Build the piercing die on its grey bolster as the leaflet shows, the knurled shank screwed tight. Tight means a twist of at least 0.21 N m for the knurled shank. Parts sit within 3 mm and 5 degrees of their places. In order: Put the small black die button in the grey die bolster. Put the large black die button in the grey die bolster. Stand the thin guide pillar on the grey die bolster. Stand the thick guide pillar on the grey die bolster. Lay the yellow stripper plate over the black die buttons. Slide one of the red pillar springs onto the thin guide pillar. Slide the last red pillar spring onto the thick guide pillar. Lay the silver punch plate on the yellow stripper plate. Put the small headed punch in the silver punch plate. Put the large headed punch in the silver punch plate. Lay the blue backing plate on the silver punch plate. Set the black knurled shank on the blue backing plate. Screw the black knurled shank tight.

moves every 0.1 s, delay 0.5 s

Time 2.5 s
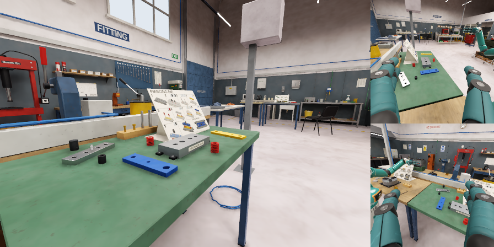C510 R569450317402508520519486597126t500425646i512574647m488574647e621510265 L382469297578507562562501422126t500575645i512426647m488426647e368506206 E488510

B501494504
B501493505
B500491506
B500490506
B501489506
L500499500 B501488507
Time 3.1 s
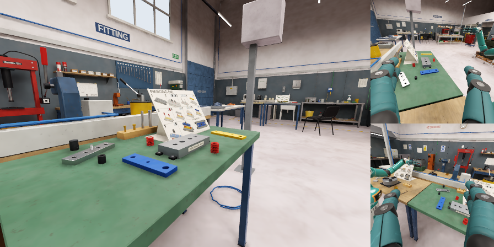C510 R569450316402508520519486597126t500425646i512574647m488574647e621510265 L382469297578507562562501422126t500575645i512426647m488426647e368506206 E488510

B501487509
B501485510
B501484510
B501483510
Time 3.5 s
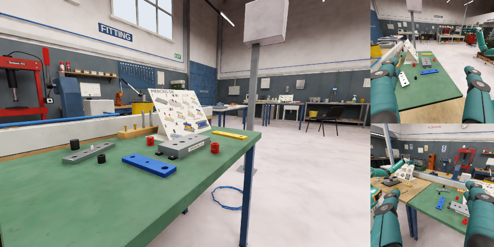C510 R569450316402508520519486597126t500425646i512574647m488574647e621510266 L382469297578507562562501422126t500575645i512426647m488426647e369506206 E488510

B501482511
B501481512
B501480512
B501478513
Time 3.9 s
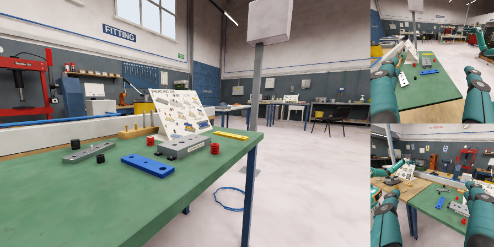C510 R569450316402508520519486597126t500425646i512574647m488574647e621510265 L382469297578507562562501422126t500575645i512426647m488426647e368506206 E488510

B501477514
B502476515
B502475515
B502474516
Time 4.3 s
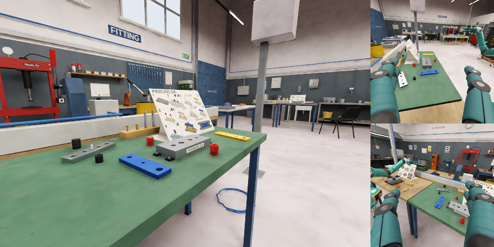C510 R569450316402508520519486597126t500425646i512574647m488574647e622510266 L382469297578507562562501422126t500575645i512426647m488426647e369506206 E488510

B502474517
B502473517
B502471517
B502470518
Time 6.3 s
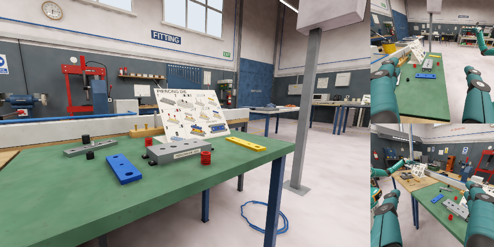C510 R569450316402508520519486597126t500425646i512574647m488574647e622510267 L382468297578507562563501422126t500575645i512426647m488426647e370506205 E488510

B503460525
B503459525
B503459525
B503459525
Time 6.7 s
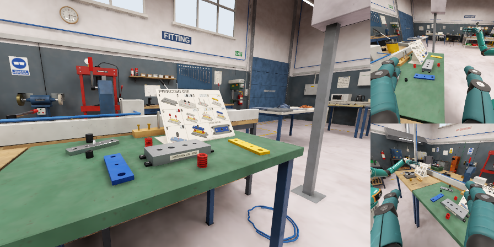C510 R569449316402508520519486597126t500425646i512574647m488574647e622510267 L382468297578507562563501422126t500575645i512426647m488426647e370506205 E488510

B503459526
R499500500 B503458526
B503458526
B503458526
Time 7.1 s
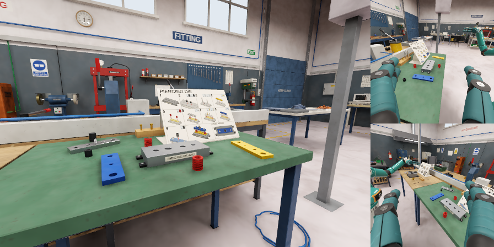C510 R569449316402508520519486597126t500425646i512574647m488574647e622510267 L382469297578507562563501422126t500575645i512426647m488426647e370506205 E488510

B503458526
B504458526
B504458526
B503458526
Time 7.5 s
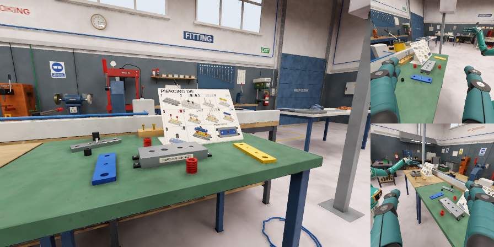C510 R568450316402508520519486597126t500425646i512574647m488574647e622510267 L382469297578507562563501422126t500575645i512426647m488426647e371506205 E488510

B503458526
B503459526
B503459526
B503458525
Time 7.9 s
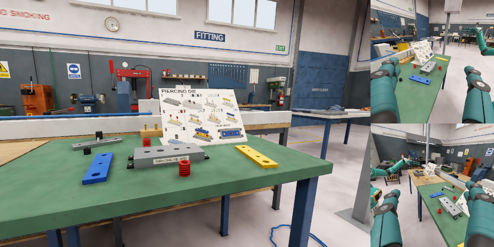C510 R568450316402508520519486597126t500425646i512574647m488574647e622510267 L382469297578507562563501422126t500575645i512426647m488426647e370506205 E488510

B503459525
B503460525
B503460525
B503460525
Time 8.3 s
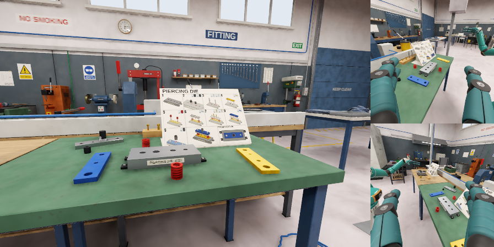C510 R568450316402508520519486597126t500425646i512574647m488574647e622510267 L382468297578507562563501422126t500575645i512426647m488426647e370506205 E488510

B503460525
B503461524
B503461524
B503462523
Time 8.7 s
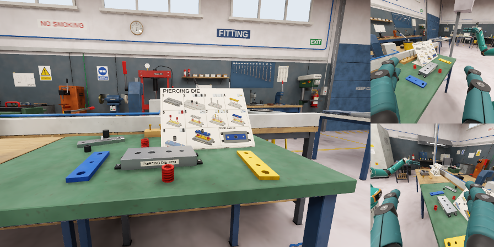C510 R569450316402508520519486597126t500425646i512574647m488574647e622510267 L382468297578507562563501422126t500575645i512426647m488426647e370506205 E488510

B502462523
B502463523
B503463523
B503464522
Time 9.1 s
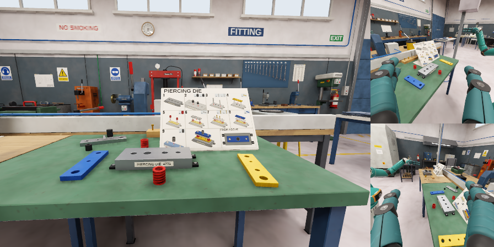C510 R569450316402508520519486597126t500425646i512574647m488574647e622510267 L382468297578507562563501422126t500575645i512426647m488426647e370506205 E488510

B502465522
B502466521
B502467521
B503467520
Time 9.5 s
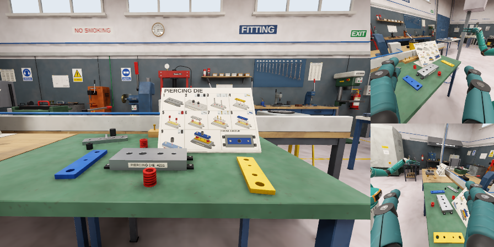C510 R568450316402508520519486597126t500425646i512574647m488574647e622510267 L382468297578507562563501422126t500575645i512426647m488426647e370506206 E488510

B503468520
B502468519
B502470519
B502470518
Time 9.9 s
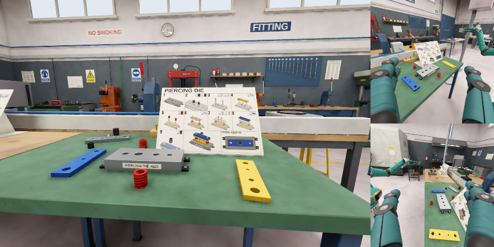C510 R568450316402508520519486597126t500425646i512574647m488574647e622510267 L382468297578507562563501422126t500575645i512426647m488426647e370506205 E488510

B502471518
B502473517
B502474516
B501475516
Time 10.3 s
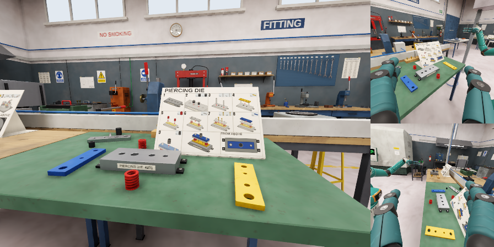C510 R568450316402508520519486597126t500425646i512574647m488574647e622510266 L382469297578507562563501422126t500575645i512426647m488426647e370506205 E488510

B501475515
B501476515
B502478514
B502479513
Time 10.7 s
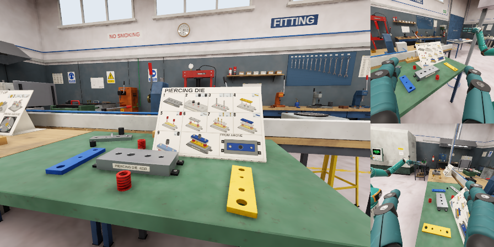C510 R569450316402508520519486597126t500425646i512574647m488574647e621510265 L382468297578507562563501422126t500575645i512426647m488426647e368506206 E488510

B501480512
B501481512
B501482511
B501483510
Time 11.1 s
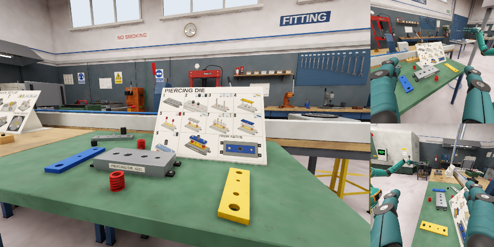C510 R569450316402508520519486597126t500425646i512574647m488574647e621510266 L382468297578507562563501422126t500575645i512426647m488426647e369506206 E488510

B501484510
B501486509
B501487508
B501488507
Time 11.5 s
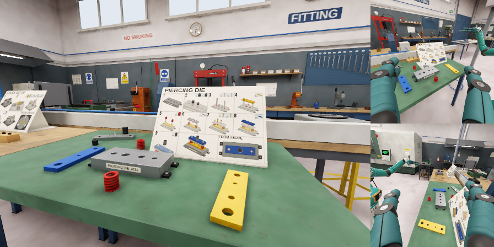C510 R569450316402508520519486597126t500425646i512574647m488574647e621510265 L382468297578507562563501422126t500575645i512426647m488426647e368506206 E488510

B500490507
B500491506
B500492505
B501493504
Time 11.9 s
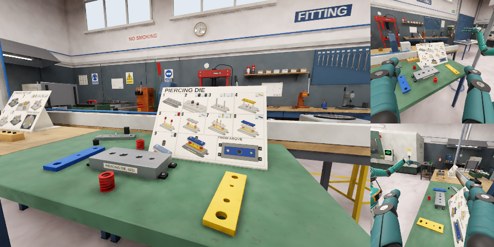C510 R568450316402508520519486597126t500425646i512574647m488574647e621510265 L382468297578507562563501422126t500575645i512426647m488426647e368506206 E488510

B501494503
B500495503
hold
B500498501
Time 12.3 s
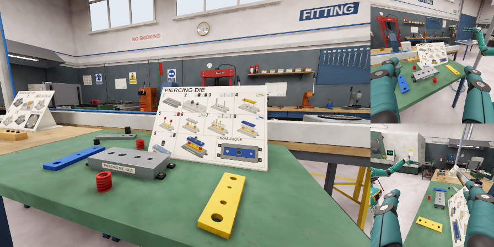C510 R568450316402508520519486597126t500425646i512574647m488574647e621510266 L382469297578507562563501422126t500575645i512426647m488426647e369506206 E488510

hold
hold
hold
hold
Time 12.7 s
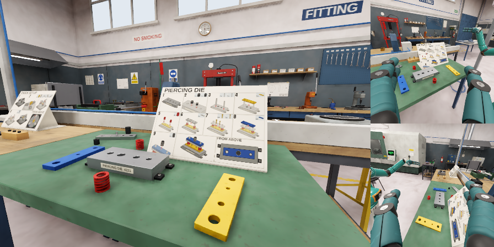C510 R569450316402508520519486597126t500425646i512574647m488574647e621510265 L382469297578507562562501422126t500575645i512426647m488426647e368506206 E488510

hold
E488508
E462524
E429545
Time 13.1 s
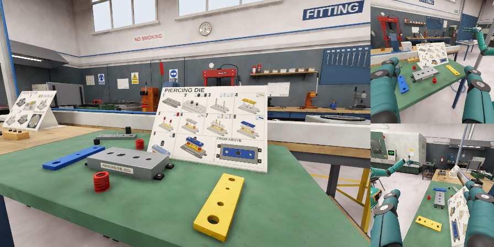C510 R569450316402508520519486597126t500425646i512574647m488574647e621510265 L382469297578507562562501422126t500575645i512426647m488426647e368506206 E488510

E403561
E393568
E403561
E433543
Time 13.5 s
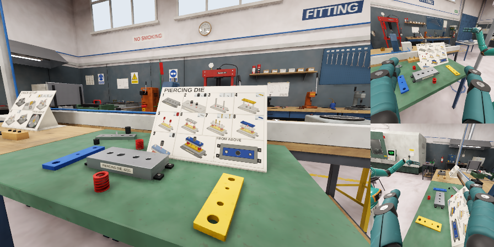C511 R566449318402508518516486598126t500425646i512574647m488574647e620509268 L381468294576507564564501423126t500575645i512426647m488426647e369505203 E487511

hold
hold
hold
hold
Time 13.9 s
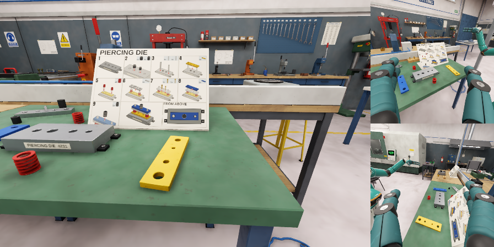C525 R526443337403508479478486596126t500425646i512574647m488574647e595504311 L364462244546507589589501454126t500575645i512426647m488426647e388499155 E464525

hold
hold
hold
B499499502
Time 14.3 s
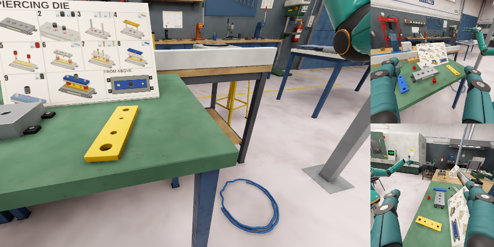C532 R507441341408508462462486591126t500425646i512574647m488574647e579501327 L363460221530507595595501470126t500575645i512426647m488426647e402497138 E454531

B498496506
B496493512
B494489518
B493486524
B491483530
B489480535
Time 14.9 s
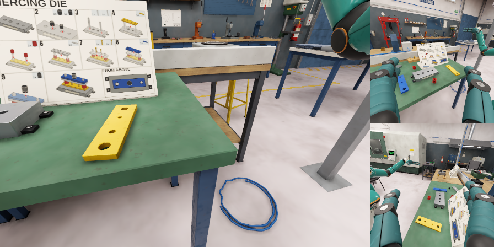C532 R507441341408508462461486591126t500425646i512574647m488574647e579501328 L363460220530507595595501470126t500575645i512426647m488426647e402497138 E454532

B488477539
B487473544
B486471549
B484469553
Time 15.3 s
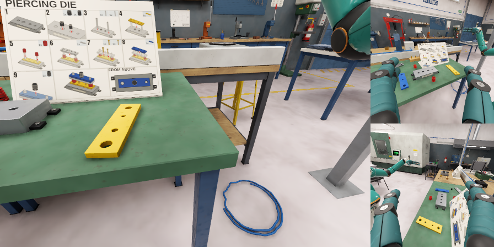C532 R507441341408508462461486591126t500425646i512574647m488574647e579501328 L363460220530507595595501470126t500575645i512426647m488426647e402497138 E454532

B483467556
B482464559
B482463562
B482462565
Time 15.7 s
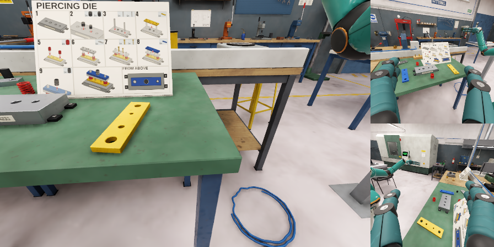C532 R507441341408508462461486591126t500425646i512574647m488574647e579501328 L363460220530507595595501470126t500575645i512426647m488426647e402497138 E454532

B481461566
B480459568
B480459568
B480459569
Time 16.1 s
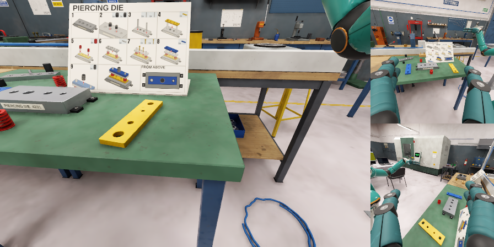C532 R507441341408508462461486591126t500425646i512574647m488574647e578501328 L363460220530507595595501470126t500575645i512426647m488426647e402497138 E454532

B481459569
B481460567
B481461566
B481462564
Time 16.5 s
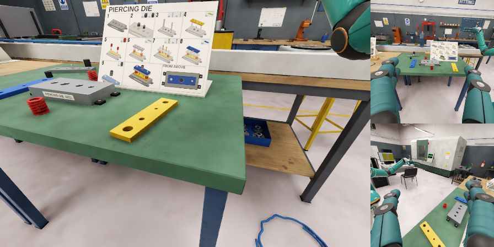C532 R507441341408508462461486591126t500425646i512574647m488574647e578501328 L363460220530507595595501470126t500575645i512426647m488426647e402497138 E454532

B482463563
B482464560
B483466557
B485469552
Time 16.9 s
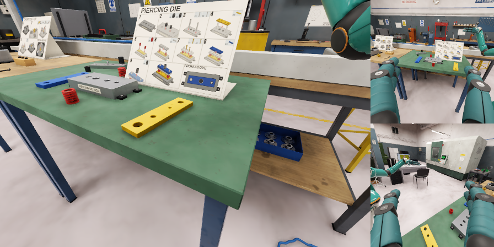C532 R507441341408508462461486591126t500425646i512574647m488574647e578501328 L363460220530507595595501470126t500575645i512426647m488426647e402497138 E454532

B486471549
B487474544
B488477540
B489480535
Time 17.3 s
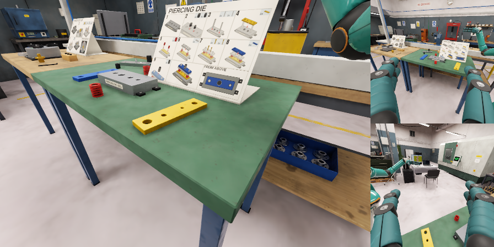C532 R507441341408508462461486591126t500425646i512574647m488574647e579501326 L363460220530507595595501470126t500575645i512426647m488426647e399497139 E454532

B490483530
B492486524
B494489518
B497493512
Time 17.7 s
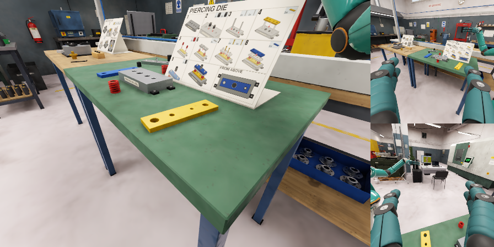C532 R507441341408508462461486591126t500425646i512574647m488574647e578501328 L363460220530507595595501470126t500575645i512426647m488426647e402497137 E454532

B498496506
hold
hold
hold
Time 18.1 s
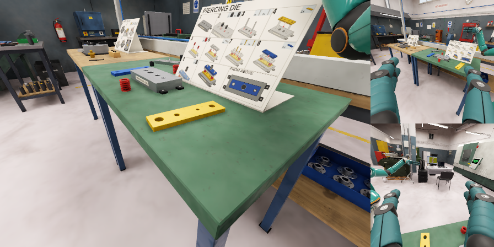C532 R507441341408508462461486591126t500425646i512574647m488574647e578501328 L363460220530507595595501470126t500575645i512426647m488426647e402497138 E454532

hold
R508496500500502499500t500504500i500496500m500496500
R519491500501504497500t500512500i500488500m500488500
R533489506502507494500
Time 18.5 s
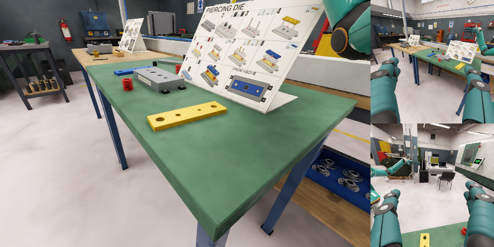C532 R507441341408508462461486591126t500425646i512574647m488574647e578501328 L363460220530507595595501470126t500575645i512426647m488426647e402497138 E454532

R545490515503510492500t500510499i500490499m500490499
R552493523502513490500t500507499i500490499m500490499
R554497528502514488500t500506500i500489500m500489500
R554501530502515487500t500506500i500488500m500488500e535471488
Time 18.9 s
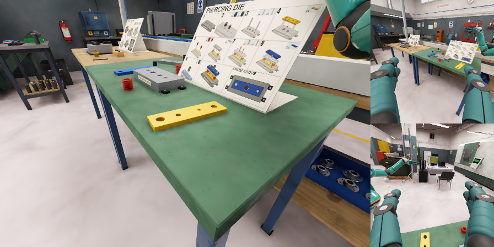C532 R510439341407510465464486592120t500431646i512568647m488568647e581499327 L363460220530507595595501470126t500575645i512426647m488426647e402497138 E454532

R553505531501516486500t500507500i500487500m500487500e542467481
R552510532500516486500t500508500i500488500m500488500e541468477
R551513533500517485500t500508500i500488500m500488500e533470478
R548517534499518485500t500508500i500488500m500488500e524475482
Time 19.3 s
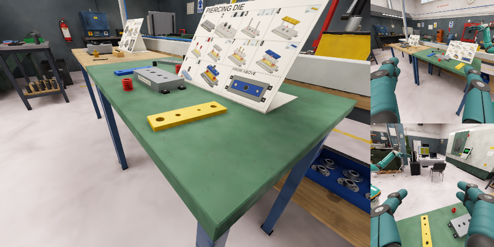C532 R531436350405524482479487597095t500442645i512554646m488554646e594489325 L363460220530507595595501470126t500575645i512426647m488426647e402497138 E454532

R545521535498518485500t500509500i500489500m500489500e517479486
R543527535497519484500t500509500i500495500m500495500e514484488
R540531534496519485500t500511500i500496500m500496500e510487490
R536537534495519485500t500512500
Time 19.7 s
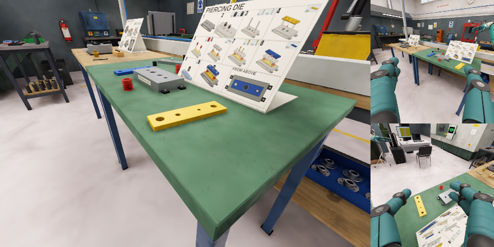C532 R554440364410543504499489599072t500451646i512539647m488539647e610476316 L363460220530507595595501470126t500575645i512426647m488426647e402497138 E454532

R531543533493519485500t500506499i500493499m500493499
R526545531493519486500t500502500i500499500m500499500
R521550530492519487500t500506499i500496499m500496499
R516553527491518488500t500502500i500502500m500502500
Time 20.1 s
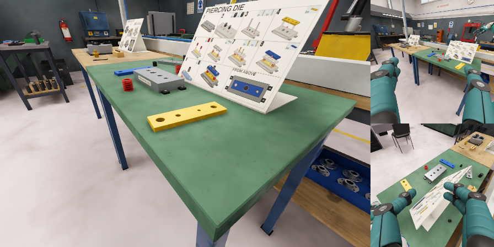C532 R572451379425561524523491597051t500462646i512530647m488530647e616469311 L363460220530507595595501470126t500575645i512426647m488426647e402497138 E454532

R511555524491517488500
R505557521491517489500
R501559519491517491500
R496558516491515492500
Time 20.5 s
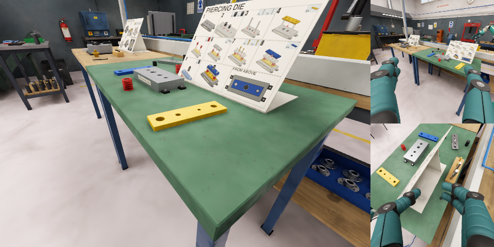C532 R584471393447578534548495588040t500469645i512526646m488526646e617467310 L363460220530507595595501470126t500575645i512426647m488426647e402497138 E454532

R493557513491513493500
R491556510491513494500
R489555508491512495500
R490547505493510496500
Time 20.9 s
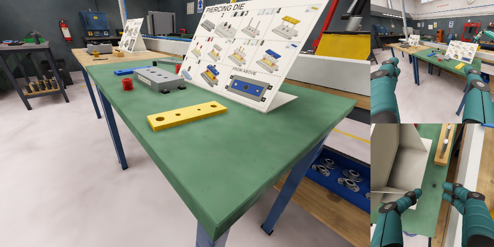C532 R588498403471590532570497572040t500470645i512528646m488528646e615467312 L363460220530507595595501470126t500575645i512426647m488426647e402497138 E454532

R493534503495507498500
R497521501497504499500
R498513500498502499500
R500506500
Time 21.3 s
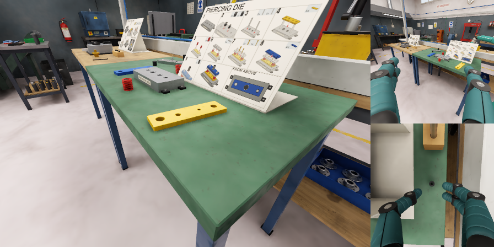C532 R585519407483595524581499559040t500470645i512528646m488528646e607469319 L363460220530507595595501470126t500575645i512426647m488426647e402497138 E454532

hold
hold
R500500499
hold
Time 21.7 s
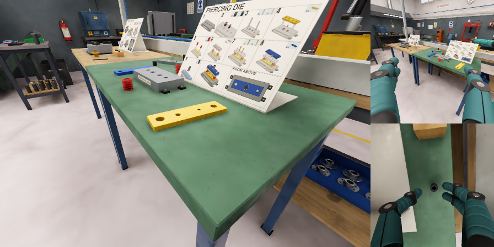C532 R584530408487597520585500553040t500470645i512528646m488528646e603474322 L363460220530507595595501470126t500575645i512426647m488426647e402497138 E454532

hold
R500502501t500502500i500498500m500498500
R500505501t500504500i500496500m500496500
R500508501
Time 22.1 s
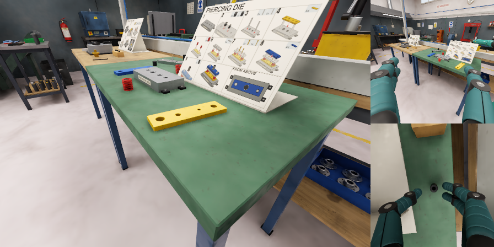C532 R584530408487597520585500553040t500470645i512528646m488528646e603475322 L363460220530507595595501470126t500575645i512426647m488426647e402497138 E454532

R500509501t500504501i500496501m500496501
R500510501t500504501i500496501m500496501
R500511501t500504500i500496500m500496500
R500510500t500506500i500494500m500494500
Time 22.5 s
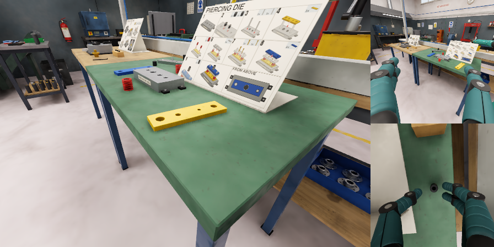C532 R584531408487597520585500553037t500472645i512526646m488526646e603475322 L363460220530507595595501470126t500575645i512426647m488426647e402497138 E454532

R500508500t500506500i500494500m500494500
R500505500t500505500i500495500m500495500
R500503500t500505500i500494500m500494500
Rt500505500i500494500m500494500
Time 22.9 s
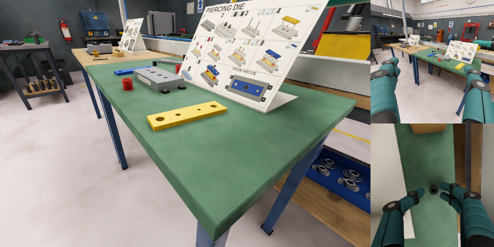C532 R584536409487597520585500553027t500477646i512522647m488522647e602478323 L363460220530507595595501470126t500575645i512426647m488426647e402497138 E454532

Rt500505500i500494500m500497500
Rt500502499i500498499m500497499
Rt500506497i500496498m500494497
Rt500508496i500495497m500492497 L499501501500499500500t500496500i500504500m500504500
